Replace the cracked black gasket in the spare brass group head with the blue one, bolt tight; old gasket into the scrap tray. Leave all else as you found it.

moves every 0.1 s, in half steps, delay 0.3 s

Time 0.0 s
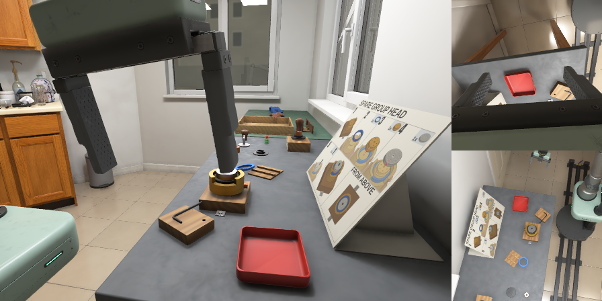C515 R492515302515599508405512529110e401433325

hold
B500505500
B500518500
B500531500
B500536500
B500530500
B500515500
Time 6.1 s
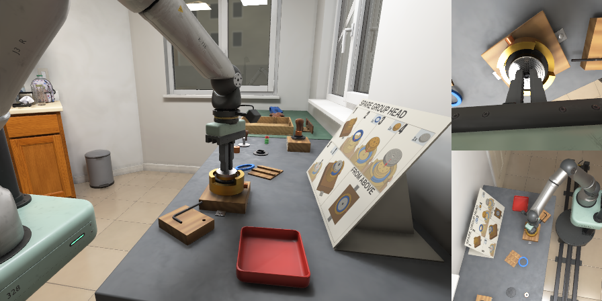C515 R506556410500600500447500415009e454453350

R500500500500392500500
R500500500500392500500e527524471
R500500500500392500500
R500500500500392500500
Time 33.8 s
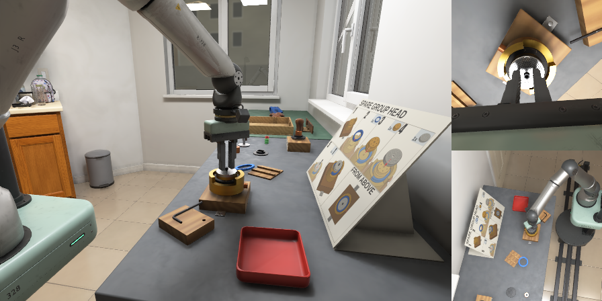C515 R506555409499600500408500460018e451451354

hold
hold
hold
R500500500500500500482
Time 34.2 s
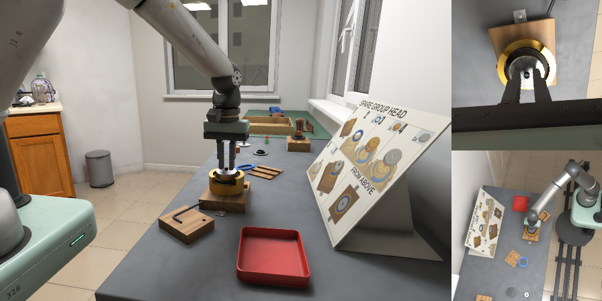C515 R506555409500600500403500525018e448450358

hold
hold
hold
R500500500500492500500
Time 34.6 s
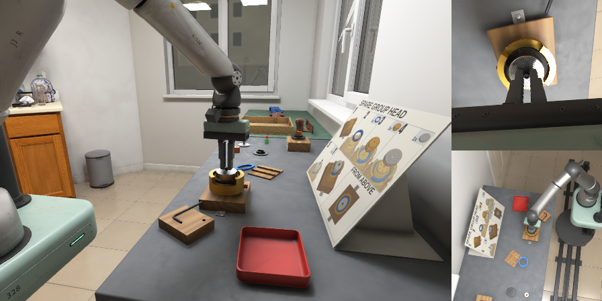C515 R506555409500600500404500528009e448450358

R500500500500452500500
R500500500500412500500
R500500500500396500500e519508473
R500500500500392500500
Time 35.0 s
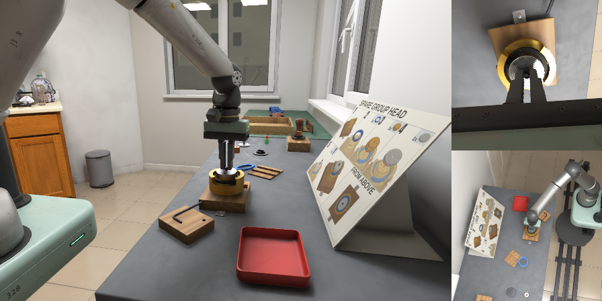C515 R506555409500600500403500526009e448450358

R500500500500392500500
R500500500500392500500
R500500500500392502500e523516469
R500500500500392502500
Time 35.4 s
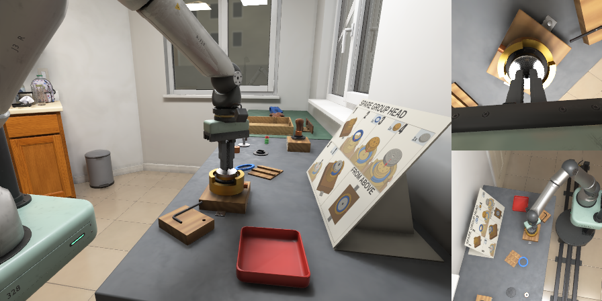C515 R506555409500600500417500444009e451452353

R500500500502392500500
R498502500502392500500e525518469
R498502500500392500500
R498502500500392502500
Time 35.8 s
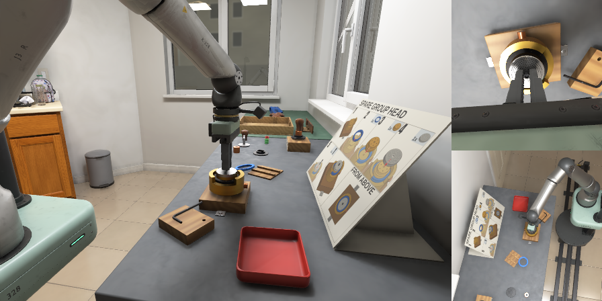C515 R506555409500600500485500401009e456455347

R498502500500392502500e529528469
R498502500500392500500
R500502500500392500500
R498502500500392500500e529534471
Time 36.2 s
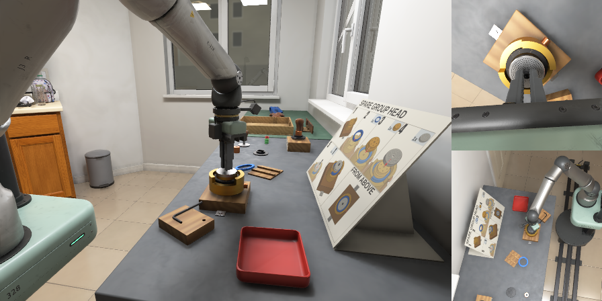C515 R506555410500600500564500423009e461459341

R500502500500392500500
R500502500500392502500
R500502500500390502500e525538477
R500502500500390500500
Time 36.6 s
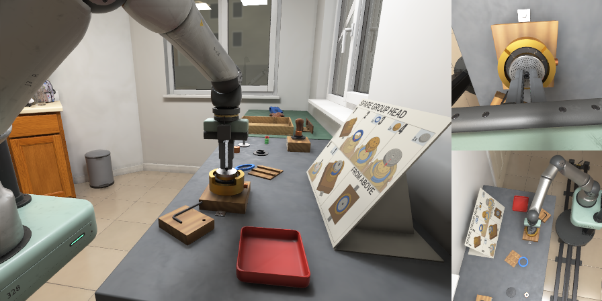C515 R506555410500600500600500495009e467465334

R500502500500392500500e525538477
R500502500500392500500
R500502500502392500500
R500502500502392500500e521542483
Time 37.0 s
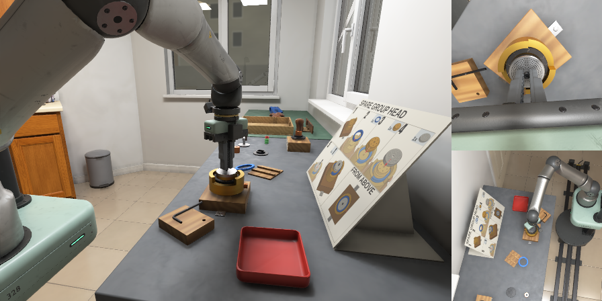C515 R506555410500600500570500571009e472473329

R500502500500392500500
R500502500500392502500e519540489
R500502500500392502500
R500502500500400500500e515534489
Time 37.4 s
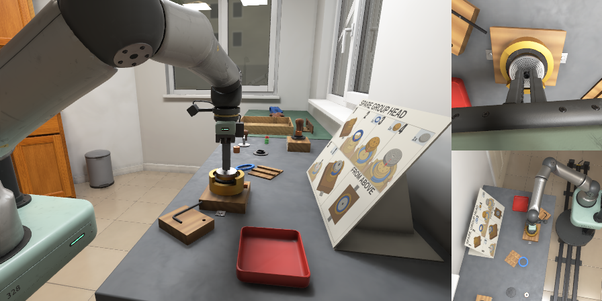C515 R506555409500600500494500600009e477481325

R500502500502438500500
hold
R500502500500498500500
hold
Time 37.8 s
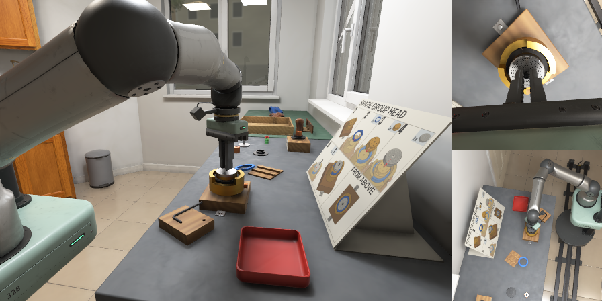C515 R506555409500600500427500568009e480489323

R500502500500500500510
hold
hold
hold
R498500500500508500500
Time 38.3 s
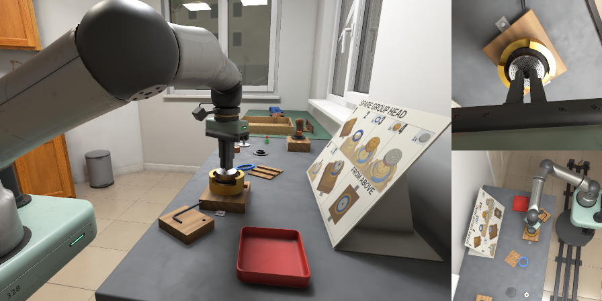C515 R506555409500600500424500565011e481490323

R500500500500546500500
R500500500500586500500e490474508
R500498500498604500500
R500500500500608500500e483464511
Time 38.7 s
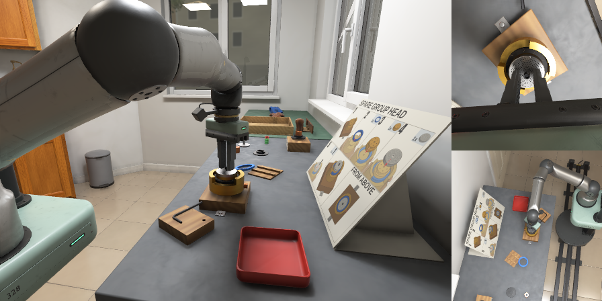C515 R506555409500600500426500567019e480490323

R500500500500610500500
R500500500500608500500e481464513
R500498500500608500500
R500498500500608500500e479466517
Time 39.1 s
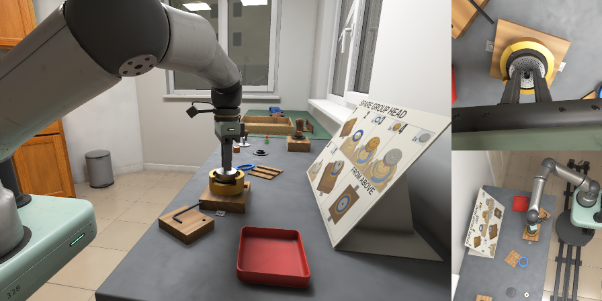C515 R506555410500600500491500600019e477483325

R500498500500608500500
R500500500500608500500
R500500500498608500500e479466523
R500500502500608500500
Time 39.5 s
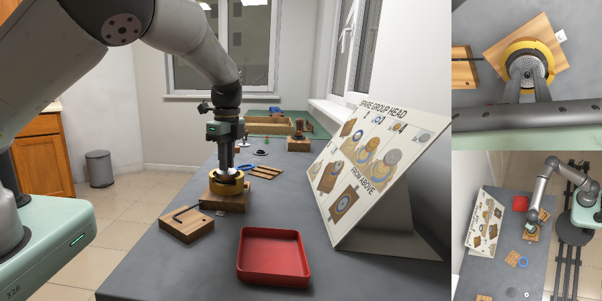C515 R506555409500600500568500573019e473475328

R500500500500608500500
R500498500500608500500e475470525
R500500500500608500500
R500500498500608500500
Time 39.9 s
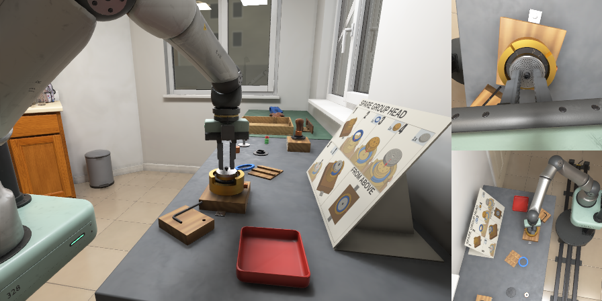C515 R506555410500600500600500499019e468467333

R500498500500608500500e475476527
R500500500500608500500
R500500500500608500500
R500500502500608500500e479482527
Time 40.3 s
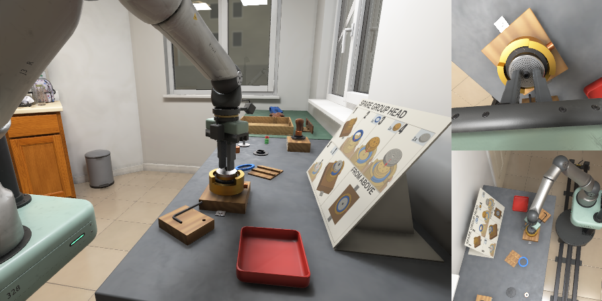C515 R506555409500600500566500425019e462460339

R500500500500608500500
R500500498500608500500
R500498500500608500500
R502500500500608500500e483490523
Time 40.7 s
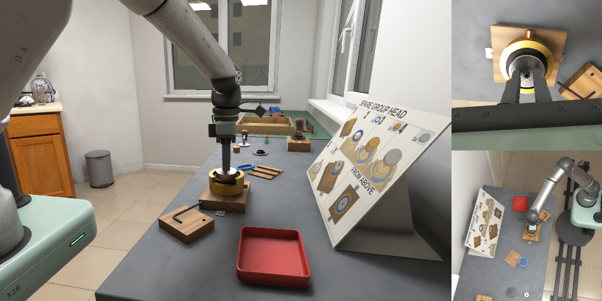C515 R506555410500600500489500401019e457455346

R500500500500608500500
R500500500500608500500
R500500502500608500500
R500500500500600500500
